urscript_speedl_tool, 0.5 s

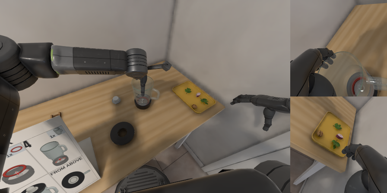R 452 421 255, 0 100 0, -42 0 91, 96, tips 15 -25 116, 21 119 116, 4 120 118, -12 119 114, -28 116 93. L -15 381 402, 2 100 1, 5 1 -100, 96, tips 16 8 123, 21 -115 118, 4 -111 125, -12 -106 122, -28 -103 103. Base. Head -10 49. Camera 544, 0 76 65, 100 0 0

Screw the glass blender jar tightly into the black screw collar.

speedl(in_tool([-0.001, 0.000, 0.000, 0.00, 0.00, 0.00]), a=5) # right
rq_move(0) # right
set_thumb([0.000, 0.000, 0.000]) # right
set_index([0.000, 0.000, 0.000]) # right
set_middle([0.000, 0.000, 0.000]) # right
set_ring([0.000, 0.000, 0.000]) # right
set_little([0.000, 0.000, 0.000]) # right
speedl(in_tool([0.014, -0.005, 0.000, 0.02, -0.01, -1.75]), a=5) # left
rq_move(12) # left
set_thumb([0.000, 0.000, 0.000]) # left
set_index([0.000, 0.000, 0.000]) # left
set_middle([0.000, 0.000, 0.000]) # left
set_ring([0.000, 0.000, 0.000]) # left
set_little([0.000, 0.000, 0.000]) # left
set_base([0.000, 0.000, 0.000])
set_head([0.00, 0.00])
